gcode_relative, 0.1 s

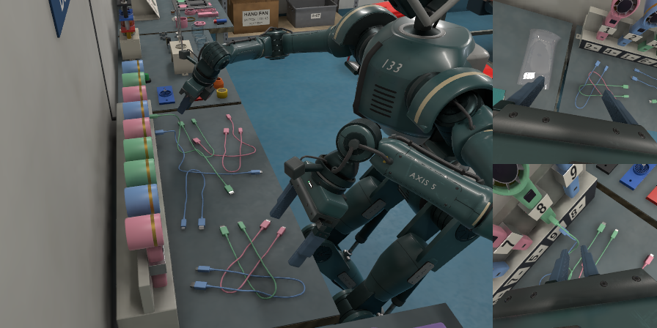R 539 -337 125, 44 -31 -84, -59 -81 -1, 23. L 432 348 220, 52 -1 -85, 0 -100 1, 110. Base. Camera 627 926 791, -17 -80 -57, -98 22 -1

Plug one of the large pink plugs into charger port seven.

T1 G91 G1 X-5.9 Y2.0 Z-11.3 A0.2 B0.2 C-5.6 S23.4
